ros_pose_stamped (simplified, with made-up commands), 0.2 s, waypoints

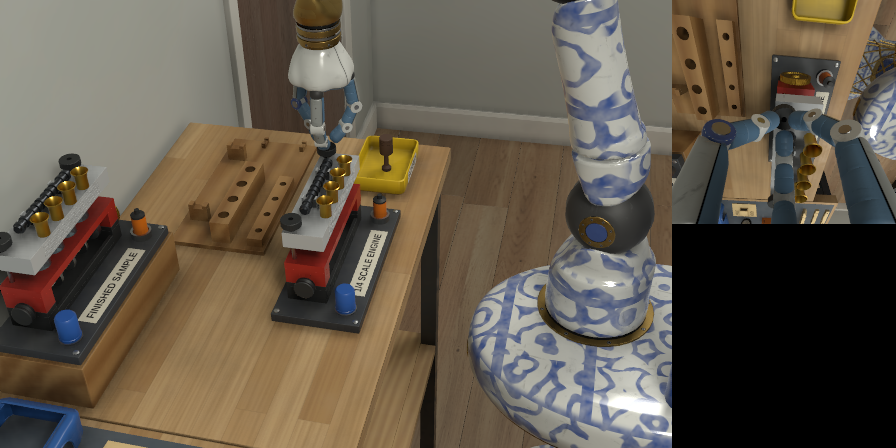R 461 -56 165, 0 0 -100, -91 42 0, 11, tips 0 -14 146, 12 7 146, -12 7 146. Base. Camera 105 1057 872, 24 -77 -60, -96 -26 -5
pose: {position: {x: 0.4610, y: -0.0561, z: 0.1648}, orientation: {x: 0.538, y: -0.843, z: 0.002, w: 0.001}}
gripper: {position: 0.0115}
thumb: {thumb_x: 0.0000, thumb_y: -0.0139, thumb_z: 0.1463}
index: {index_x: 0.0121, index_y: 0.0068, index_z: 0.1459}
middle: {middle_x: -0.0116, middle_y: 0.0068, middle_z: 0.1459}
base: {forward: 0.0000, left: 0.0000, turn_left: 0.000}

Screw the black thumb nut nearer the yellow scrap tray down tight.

pose: {position: {x: 0.4610, y: -0.0560, z: 0.1556}, orientation: {x: 0.552, y: -0.834, z: 0.003, w: 0.001}}
gripper: {position: 0.0128}
thumb: {thumb_x: 0.0000, thumb_y: -0.0142, thumb_z: 0.1469}
index: {index_x: 0.0121, index_y: 0.0068, index_z: 0.1469}
middle: {middle_x: -0.0130, middle_y: 0.0071, middle_z: 0.1465}
